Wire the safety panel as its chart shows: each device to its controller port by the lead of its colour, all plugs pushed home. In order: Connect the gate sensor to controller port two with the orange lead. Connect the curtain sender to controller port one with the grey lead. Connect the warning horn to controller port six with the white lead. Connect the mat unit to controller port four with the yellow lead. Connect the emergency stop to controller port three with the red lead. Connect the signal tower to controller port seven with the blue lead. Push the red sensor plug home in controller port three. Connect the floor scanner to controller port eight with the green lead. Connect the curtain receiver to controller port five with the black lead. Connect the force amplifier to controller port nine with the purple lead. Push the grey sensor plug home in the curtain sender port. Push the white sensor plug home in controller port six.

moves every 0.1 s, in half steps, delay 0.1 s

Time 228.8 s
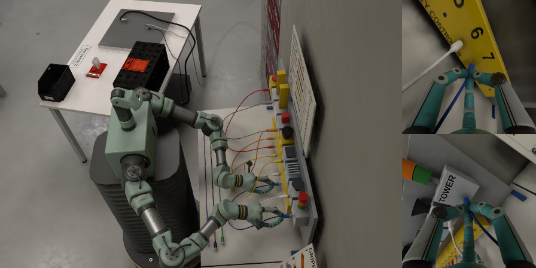C552 R538881433594533502467594499002t500492644i509505645m492504645e432853384 L537922495595532501532405501002t500508645i508495646m491496645e470883560

R524502502t500507497i488493494m512493493 L524500508t500493497i488508493m511506494e506486494
R520502500t500507496i487493493m513493492 L520500506t500492496i487508492m512506493e506486492
R508502500t500508496i486492492m514492492 L512500504i486509491m513507492
R498500502t500509495i485491491m515491490 L498500502t500491495i485509490
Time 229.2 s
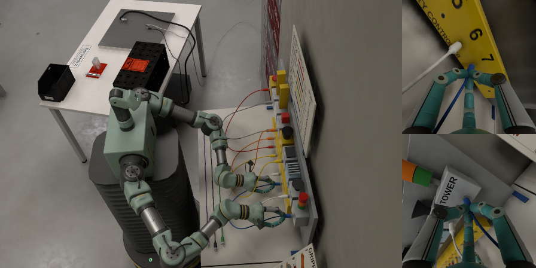C552 R539881433594533502467594499002t500493644i509505645m492504645e433854384 L538922495595532501532405501002t500507645i508494646m492495645e470882560

Rt500510495i484491490m516491490 L496498502t500490495i484510490m515508491
Rt500511494i483491489m517491489 Lt500489494i483510489m516509490
R500498504t500512493i482490488m518490487 Lt500488493i482511488m516509489
Li481511487m517509488
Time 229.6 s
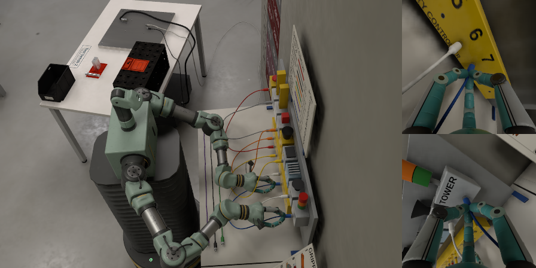C552 R539881433594533502467595499001t500492645i509505645m492504645e433853384 L538922495595532502532405501002t500508645i508495646m492496645e470882560

Lt500490494i485509490m514507491
Lt500493496i488507493m511505494
Rt500506496i488494492m512494492 Lt500498498i493504496m506502497
Rt500495500i500501499m499502499 L500498502t500507500i503498499m496497500
Rt500487501i509506501m490507501 Lt500513502i510494501m490493502
Rt500486502i510507502m488508502 Lt500513502i511493501m489492502
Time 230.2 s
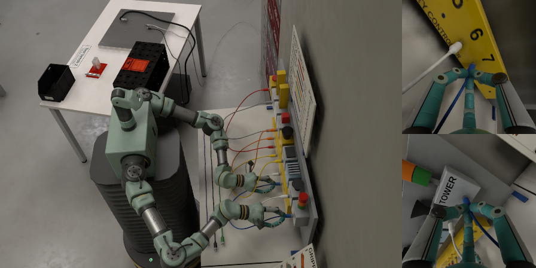C552 R539881433594533502467594499007t500488644i511505645m490505645e433853384 L538922495595532502532405501010t500514645i511494645m489494645e470882560

R500496502t500487503i510507502m489507502 Lt500510502
Rt500496501i505503501m495503501 Lt500503500m496498500
Ri501501500 Li501500500m499500500
hold
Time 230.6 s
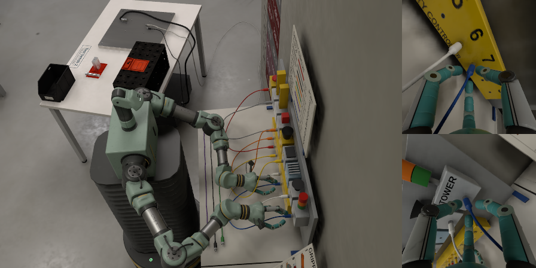C552 R540881433594533502467594499029t500477647i520511647m480511647e433853384 L538922495595532502532405501029t500522646i519489646m481489646e470882560

R494496502t500501500 L494496502
R492494502 L492494502
R490490502 L490490502
R486486502 L486486502
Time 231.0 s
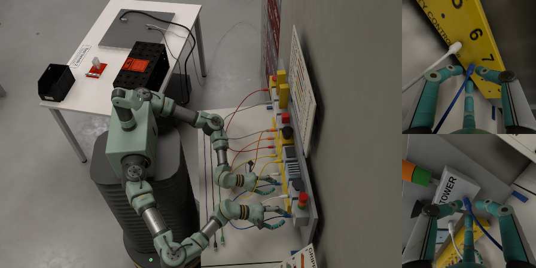C552 R539881433594533502467594499028t500478647i519511646m480511647e432853384 L537922495595532502532405500028t500522646i519489646m481489647e470882560

R478478504500502502500 L478476500500500502500
R468470503500506508500 L468466495500498504500
R456462503502512516500 L454448491500498508500
R444462503504516524500 L442438489500498512500
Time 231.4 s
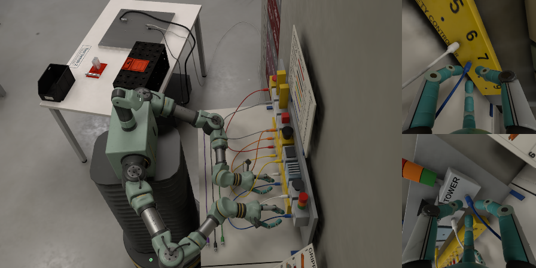C552 R534877433593537499463593501028t500478647i519511646m481511647e431850383 L533917494594534502534406501028t500522646i519489646m481489647e470882561

R432472503503520530500 L432428495498498516500
R424484503503522534500 L424428501498496518500
R414494502503522536500 L414424510500496520500e484528494
R406498502503524536500 L404424518500496518500
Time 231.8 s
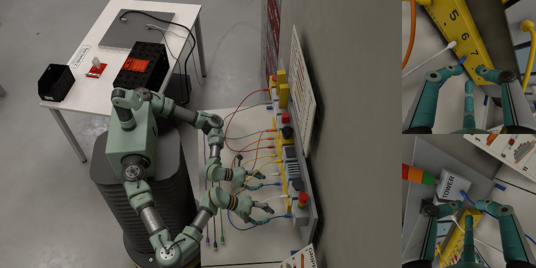C552 R521874432583554489447584509028t500478647i519511646m481511647e430845382 L520905493589545503544410502028t500522646i519489646m481489647e469886561

R404504502503524532500 L403426526500496516500
R406510500503528528500 L411434534500496514500m501500500e417602446
R418520498504532522500 L435448545500494514500t500496499i495503498m505503498e395610432
R430528497502538516500e526482514 L457466557500490512500t500501500i499500500m501500500e387600428
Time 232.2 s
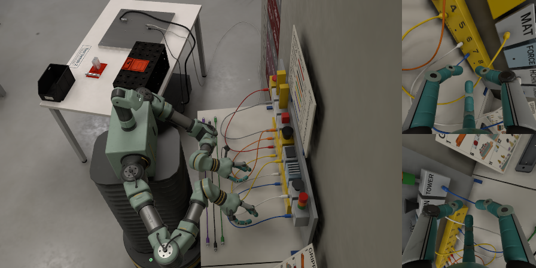C552 R504876432570568478435573520028t500478647i519511646m481511647e431841382 L504893499585553504553415503026t500521646i518490646m482490646e456902554

R446536495500542508500 L477484562500488510500t500496499i494503498m506503498e413568448
R460538495498542502500 L489494548t500501501i501499501m498499501e450536475
R476528498498530500500 Lm498499501e484510494
hold
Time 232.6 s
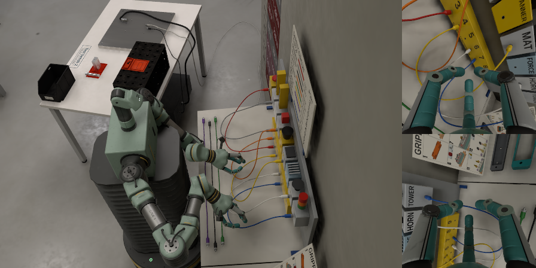C552 R496883430561570463440572535028t500478647i519511646m481511647e437839386 L502892507582557508557418506023t500520646i517490646m483490646e444911547

hold
hold
hold
hold
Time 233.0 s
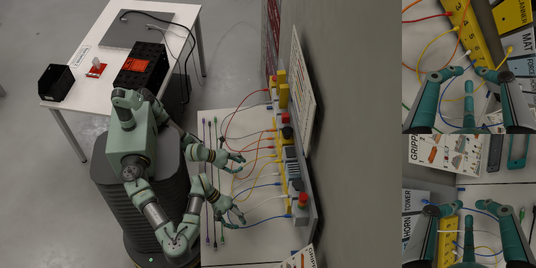C552 R496884429561570462440572536028t500478647i519511646m481511647e438839386 L502892507582557508557418506025t500521647i518490646m482490647e444911547

R488514500500518500500 L498498506
R478528496500532498500
R478528496500530498500
hold
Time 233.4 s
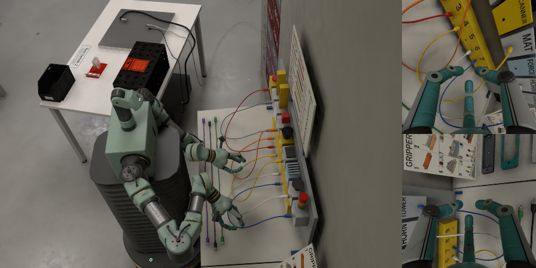C552 R494888429555570454446572544028t500478647i519511646m481511647e442839389 L502892507582557508557418506025t500521647i518490646m482490647e444911547

hold
L496496500
hold
L498496504
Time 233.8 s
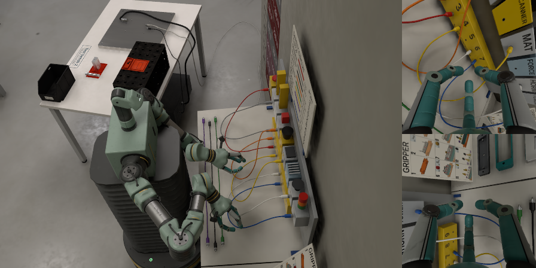C552 R493888428554570453447572545028t500478647i519511646m481511647e442838389 L501892507582557508557418506025t500521647i518490646m482490647e444911547

R492504502500508500500 L498498508500498502500
R484512502498514500500
R484510502498514500500
R490504502 L498496504
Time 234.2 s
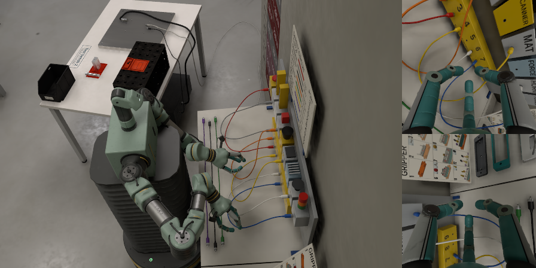C552 R491890428552569450450572548028t500478647i519511646m481511647e445837391 L501892508581558509557418507025t500521647i518490646m482490647e443911546

hold
L498496502
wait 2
L498494500498502498500
L500490494496504496500
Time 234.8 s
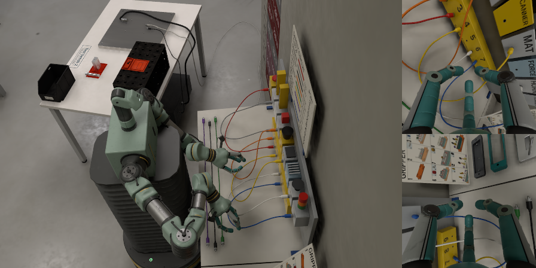C552 R491890428551569449450572548028t500478647i519511646m481511647e445837391 L502892508581558509557418507025t500521647i518490646m482490647e443911547

L500482486494508492500
L500476476494510490500e540476523
L499470468492516488500e551466531
L499466462490518488500e563454539
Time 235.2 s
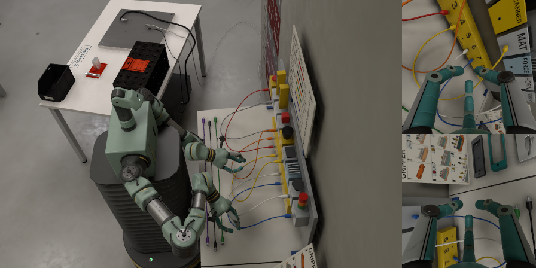C552 R491890428551569449450572548028t500478647i519511646m481511647e445837391 L502889505584554503554416506025t500521647i518490646m482490647e449908550

L495466462490522488500e569442547
L491472464492524490500e577428556
L489482470494524494500e579416564
L488492482496522498500e581404568
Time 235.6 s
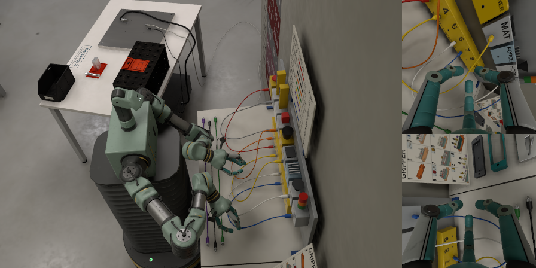C552 R491890428551569449450572548028t500478647i519511646m481511647e445837391 L502884497587547489548412504025t500521647i518490646m482490647e461897558

L490502496500518504500e577392569
L492514518504514508500e573378577
L495522540508506512500e563370577
L499526562510498516500e552364579
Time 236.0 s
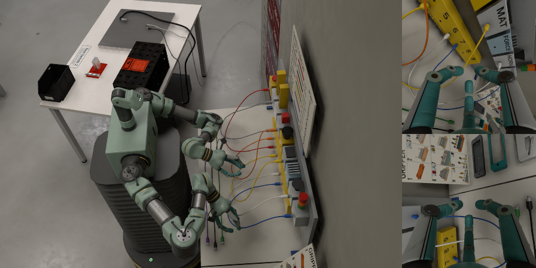C552 R491890428551569449450572548028t500478647i519511646m481511647e445837391 L500885496585549480550413499025t500521647i518490646m482490647e473878571

L502528584510490520500e539364577
L506526600510482522500e527366577
L508520616510474522500e513374572
L508512622508468520500e503378568
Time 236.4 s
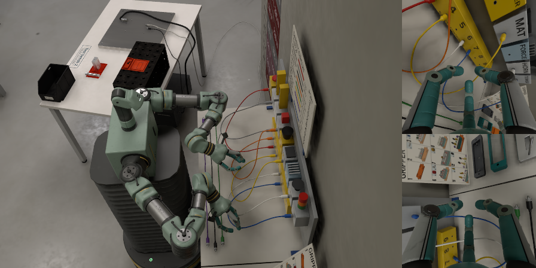C552 R491890428551569449450572548028t500478647i519511646m481511647e445837391 L501891511580559489559419498025t500521647i518490646m482490647e479854585

L506506626506464518500e493390564
R496498502 L502502620504462516500e487400554
L498496612504462514500e483414546
L494492598502464510500e483428540
